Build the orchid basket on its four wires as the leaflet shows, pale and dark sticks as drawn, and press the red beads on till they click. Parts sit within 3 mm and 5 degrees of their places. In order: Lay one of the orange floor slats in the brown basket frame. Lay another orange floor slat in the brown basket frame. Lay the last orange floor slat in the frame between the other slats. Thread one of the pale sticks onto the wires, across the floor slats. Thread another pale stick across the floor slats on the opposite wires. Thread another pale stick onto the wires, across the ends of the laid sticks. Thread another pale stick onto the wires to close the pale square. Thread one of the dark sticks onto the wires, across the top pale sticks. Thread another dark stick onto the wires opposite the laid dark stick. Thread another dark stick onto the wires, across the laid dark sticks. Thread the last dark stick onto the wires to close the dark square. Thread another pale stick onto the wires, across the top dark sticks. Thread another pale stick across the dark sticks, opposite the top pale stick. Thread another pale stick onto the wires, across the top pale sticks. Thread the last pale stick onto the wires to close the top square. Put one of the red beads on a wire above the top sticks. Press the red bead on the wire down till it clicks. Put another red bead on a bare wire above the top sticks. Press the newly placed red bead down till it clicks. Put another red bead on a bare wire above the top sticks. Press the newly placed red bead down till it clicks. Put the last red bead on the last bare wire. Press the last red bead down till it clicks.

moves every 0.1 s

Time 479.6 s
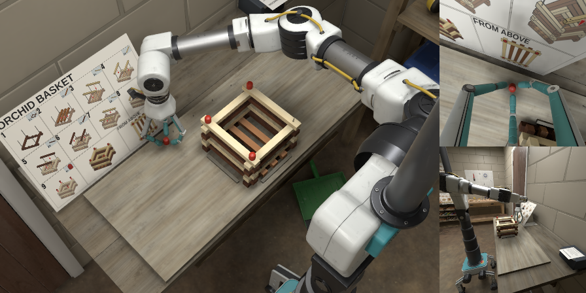C559 R458808442500600500582500558028t500479699i518510700m482511700e545716456

hold
Rt500507500i493496500m507496500
Rt500504500
Rt500507500i495497499m505496499
Rt500509499i493495498m507495498
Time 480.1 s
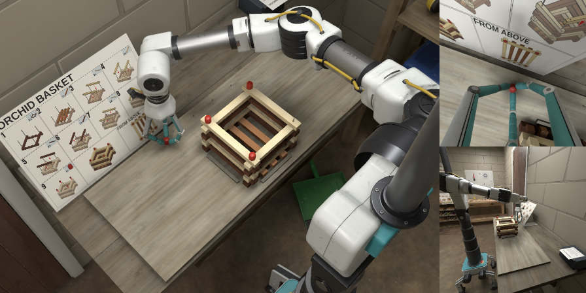C559 R458808442500600500582500558014t500487701i512507701m488507700e545716456

Rt500510498i491494497m509493497
Rt500511496i489492495m510492496
Rt500510496m511491495
Rt500509496i489492495
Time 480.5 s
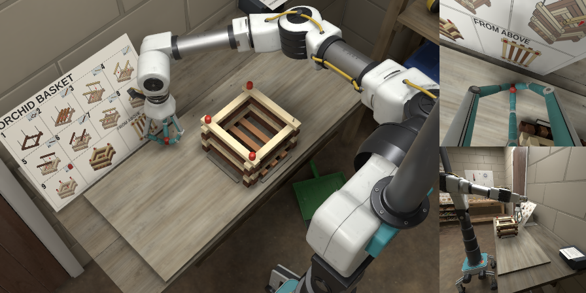C559 R458808442500600500582500558013t500488700i511506700m488507700e545716456

hold
hold
hold
R500493498
R500484498
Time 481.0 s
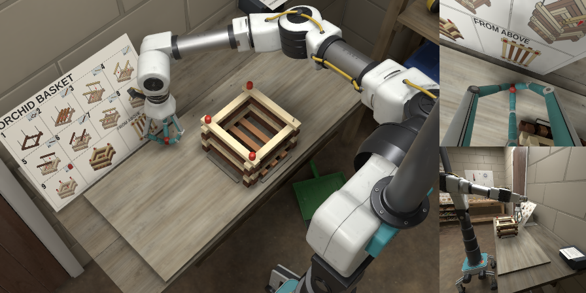C559 R458807442500600500582500558013t500487700i511506700m488506700e545716456

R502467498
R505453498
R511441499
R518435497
